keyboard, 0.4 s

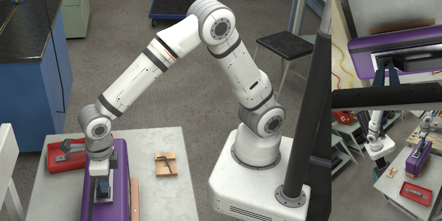R -181 819 779, 1 100 0, -3 0 100, 9. Base. Camera 1793, -1 59 81, 100 2 0

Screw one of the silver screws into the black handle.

> a1 s2 e24 x8
